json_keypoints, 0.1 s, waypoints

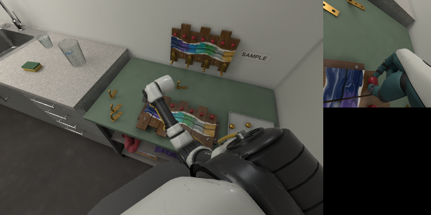R 521 -276 55, 2 -14 -99, 99 14 0, 6, tips 16 31 124, 16 60 125, 6 45 62, -10 43 56, -22 42 51. Base. Head -31 54. Camera 54 -42 685, 50 -31 -81, -52 -85 0
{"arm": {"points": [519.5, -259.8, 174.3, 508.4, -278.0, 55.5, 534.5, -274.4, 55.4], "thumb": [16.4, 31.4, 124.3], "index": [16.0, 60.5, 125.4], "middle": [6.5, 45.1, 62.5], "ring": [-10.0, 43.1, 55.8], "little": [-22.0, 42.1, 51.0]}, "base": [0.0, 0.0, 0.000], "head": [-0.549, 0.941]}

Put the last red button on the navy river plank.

{"arm": {"points": [519.5, -259.8, 171.8, 511.5, -277.5, 52.9, 531.4, -275.0, 52.9], "thumb": [16.5, 42.9, 121.0], "index": [17.1, 49.6, 122.0], "middle": [6.4, 45.2, 63.1], "ring": [-10.1, 43.3, 55.5], "little": [-21.4, 41.6, 51.0]}, "base": [0.0, 0.1, 0.000], "head": [-0.542, 0.941]}
